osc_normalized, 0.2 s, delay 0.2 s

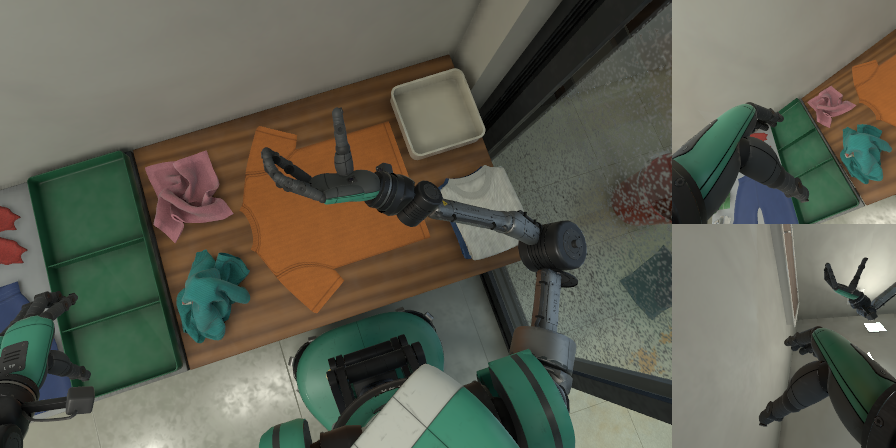R 567 23 535, 72 25 65, -18 97 -18, 96, tips 15 -12 123, 21 106 124, 4 106 125, -13 107 122, -28 104 102. L 397 440 462, 0 0 -100, -100 0 0, 96, tips 15 12 123, 21 -106 124, 4 -106 125, -13 -107 122, -28 -104 102. Base. Camera 330 50 1164, 16 -5 -99, -30 -95 0

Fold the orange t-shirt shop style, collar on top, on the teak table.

[-0.071, -0.164, -0.579, -0.008, 0.667, -0.051, -1.00, 0.000, 0.000, 0.000, 0.000, 0.000, 0.000, 0.000, 0.000, 0.000, 0.000, 0.000, 0.000, 0.000, 0.000, 0.000, 0.000, 0.000, 0.000, 0.000, 0.000, 0.000, -1.00, 0.000, 0.000, 0.000, 0.000, 0.000, 0.000, 0.000, 0.000, 0.000, 0.000, 0.000, 0.000, 0.000, 0.000, 0.000, 0.000, 0.000, 0.000]
